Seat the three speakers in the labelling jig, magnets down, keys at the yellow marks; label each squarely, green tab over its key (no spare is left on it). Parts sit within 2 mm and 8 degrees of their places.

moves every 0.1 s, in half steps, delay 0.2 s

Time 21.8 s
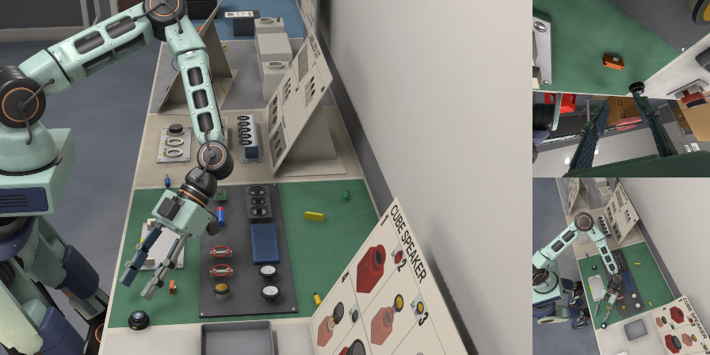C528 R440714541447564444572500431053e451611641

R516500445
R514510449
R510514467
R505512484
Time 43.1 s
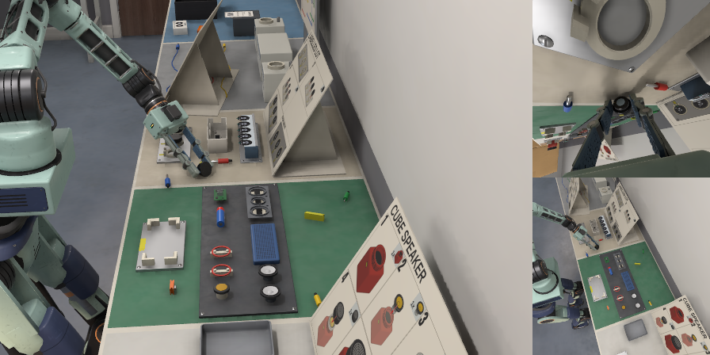C528 R458722679558564449566499575038e367610689

hold
hold
hold
R499494498500498503500
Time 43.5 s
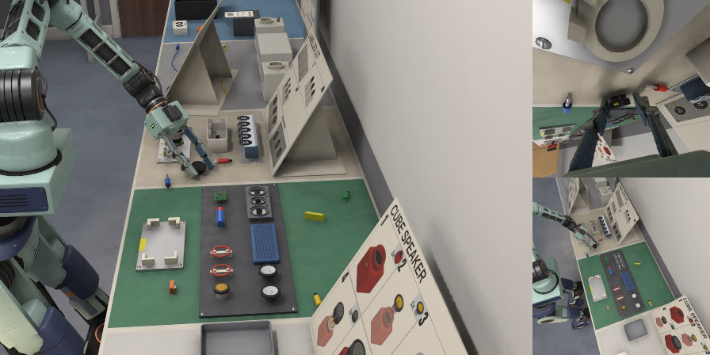C528 R458722679558564450566499575053e367610689

R499486498502496509500
R500474500509494518500
R501468502513490530500
R498472501519486541500
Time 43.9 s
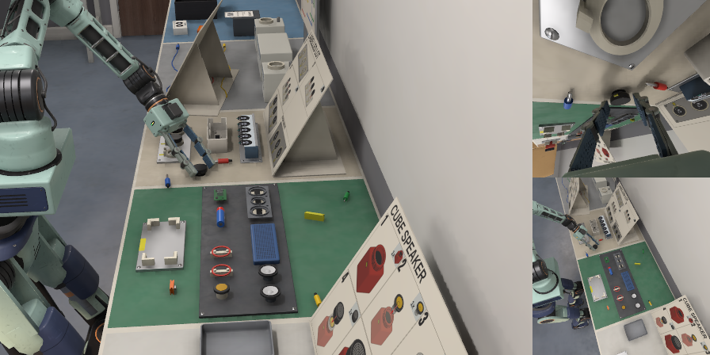C528 R458719679554570453564502577053e370603686

R498478501524482547500
R498484501525480546500
R498490504526480543500
R498494504526482541500
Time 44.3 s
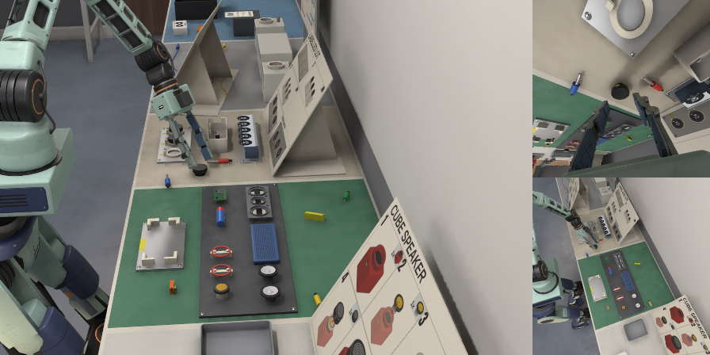C528 R458715679534590471552508585053e389582670

R498498501524482537500
R498502501523482533500
R500506503521486527500
R500508503516490521500
